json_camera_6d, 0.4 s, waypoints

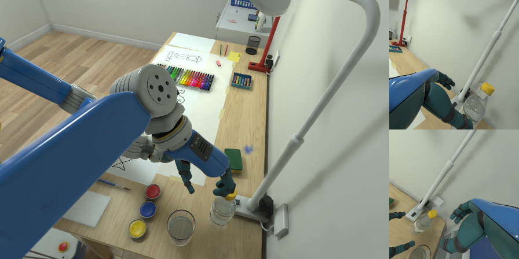R 18 105 424, -7 66 75, 92 33 -21, 51, tips 15 14 124, 24 79 126, 7 80 125. L 26 137 590, 59 80 -9, -73 48 -50, 86, tips 15 4 125, 21 -97 126, 4 -97 125. Camera 1435, 7 -67 -74
{"right": {"position": [0.018, 0.105, 0.424], "rotation": [0.386, -0.672, 0.632, 0.920, 0.331, -0.211], "gripper": 0.051, "thumb": [0.015, 0.014, 0.124], "index": [0.024, 0.079, 0.126], "middle": [0.007, 0.080, 0.125]}, "left": {"position": [0.026, 0.137, 0.590], "rotation": [0.356, -0.356, -0.864, -0.726, 0.477, -0.496], "gripper": 0.086, "thumb": [0.015, 0.004, 0.125], "index": [0.021, -0.097, 0.126], "middle": [0.004, -0.097, 0.125]}}

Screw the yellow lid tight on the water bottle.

{"right": {"position": [0.017, 0.105, 0.424], "rotation": [0.383, -0.671, 0.635, 0.921, 0.334, -0.202], "gripper": 0.050, "thumb": [0.014, 0.014, 0.124], "index": [0.024, 0.079, 0.126], "middle": [0.007, 0.080, 0.125]}, "left": {"position": [0.006, 0.103, 0.587], "rotation": [0.356, -0.358, -0.863, -0.727, 0.475, -0.496], "gripper": 0.086, "thumb": [0.015, 0.003, 0.125], "index": [0.021, -0.097, 0.126], "middle": [0.004, -0.097, 0.125]}}
